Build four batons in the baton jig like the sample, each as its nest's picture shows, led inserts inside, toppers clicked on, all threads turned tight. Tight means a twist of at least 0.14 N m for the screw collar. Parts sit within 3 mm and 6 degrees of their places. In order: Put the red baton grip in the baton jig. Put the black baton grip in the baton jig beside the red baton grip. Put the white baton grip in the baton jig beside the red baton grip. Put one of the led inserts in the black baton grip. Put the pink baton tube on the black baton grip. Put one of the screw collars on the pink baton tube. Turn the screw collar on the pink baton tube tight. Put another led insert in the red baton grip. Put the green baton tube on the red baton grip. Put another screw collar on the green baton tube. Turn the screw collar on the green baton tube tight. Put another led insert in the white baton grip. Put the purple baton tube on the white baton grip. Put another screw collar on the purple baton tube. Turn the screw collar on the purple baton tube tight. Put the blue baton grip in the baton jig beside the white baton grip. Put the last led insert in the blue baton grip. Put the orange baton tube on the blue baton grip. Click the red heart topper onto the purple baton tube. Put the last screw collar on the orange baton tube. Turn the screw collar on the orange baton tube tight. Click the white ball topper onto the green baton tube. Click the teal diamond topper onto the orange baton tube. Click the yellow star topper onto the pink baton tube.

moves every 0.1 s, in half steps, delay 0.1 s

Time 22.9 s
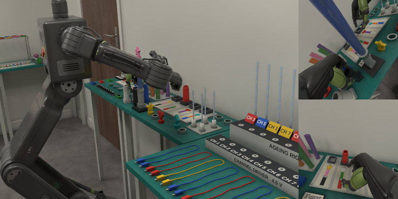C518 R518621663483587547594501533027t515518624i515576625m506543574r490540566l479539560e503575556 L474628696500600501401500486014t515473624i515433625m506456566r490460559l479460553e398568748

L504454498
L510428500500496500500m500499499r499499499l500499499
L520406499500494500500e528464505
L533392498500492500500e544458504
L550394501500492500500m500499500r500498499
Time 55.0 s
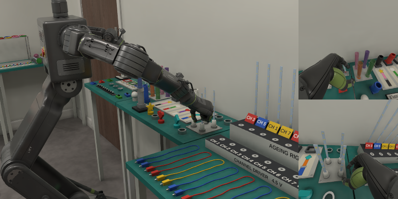C518 R546633587496590544600501507019t515523624i515570625m507543574r490540566l479539560e483552511 L479601736531587462423500436022t515479624i515428625m506457574r491460566l479461560e370547749

hold
hold
hold
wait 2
R497496501
hold
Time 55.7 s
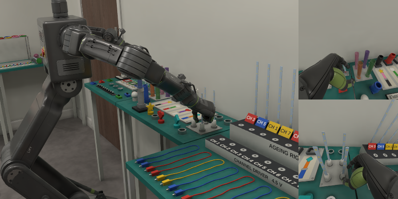C518 R547634589496588546600501508019t515523624i515570625m507543574r490540566l479539560e485553513 L479601736531587462423500436022t515479624i515428625m506457574r491460566l479461560e370547749

hold
R497498501
hold
hold
R498512506t499502500i500498500
R498524513t500507499i501493499m500500499r500501499l500500499
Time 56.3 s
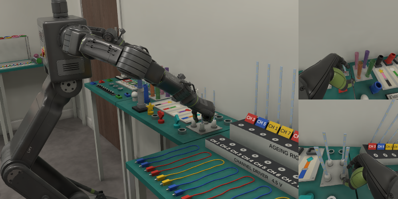C518 R547634590496588546600501507019t515523624i515570625m507543574r490540566l479539560e485553513 L479601736531587462423500436022t515479624i515428625m506457574r491460566l479461560e370547749

R498528513503500499500t500502500i500498500m499500500r500501500
R497524508t501506499i501494499m500500499r500500499
R496512502t500501500i500499500m500500501r500500501
R497502501t500506499i500493499m500500499r500500499l500500499
Rt499497501i499502501m500500501r500500501l500500501
